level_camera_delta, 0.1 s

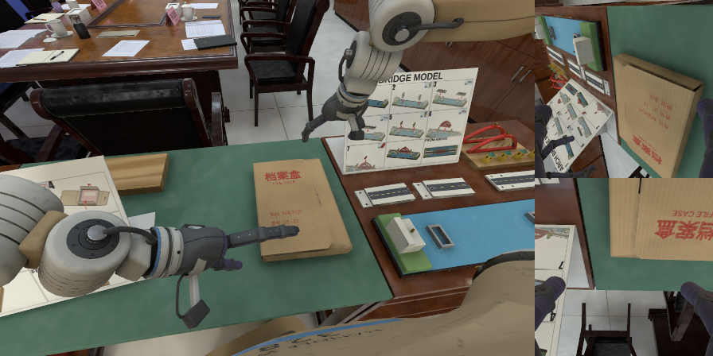R 158 363 459, -4 94 34, -99 0 -11, 105, tips 0 -61 146, 0 60 147. L -12 369 160, 72 63 29, -64 76 -7, 126, tips 0 74 146, 0 -74 147. Base. Head -23 49. Camera 562, 0 75 66, 100 0 0

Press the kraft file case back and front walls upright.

done
